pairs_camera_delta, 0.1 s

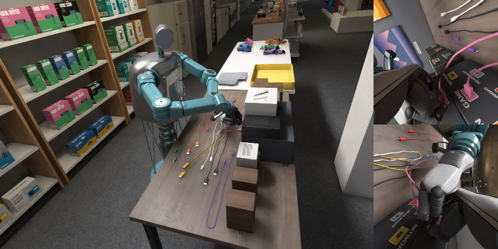R 304 -9 1206, 66 72 22, 26 -49 83, 6, tips 20 32 108, 18 60 108, 6 45 63. L 285 -11 1203, 90 40 -19, 39 -52 76, 0, tips 17 -41 104, 20 -51 106, 7 -45 64. Base. Camera 830, -12 -84 -52

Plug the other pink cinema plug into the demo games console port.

R: position x=+4 y=+0 z=-2 rotation rx=+0.1 ry=+0.1 rz=+0.0 grip=-6 thumb thumb_x=+0 thumb_y=+27 thumb_z=-20 index index_x=+6 index_y=-26 index_z=-22 middle middle_x=+0 middle_y=+0 middle_z=+0 | L: position x=+4 y=+1 z=+0 rotation rx=+0.0 ry=-0.1 rz=-0.1 grip=+1 thumb thumb_x=+4 thumb_y=-17 thumb_z=-12 index index_x=+4 index_y=+17 index_z=-13 middle middle_x=+0 middle_y=-1 middle_z=-1 | base forward=+0 left=+0 turn_left=+0.0
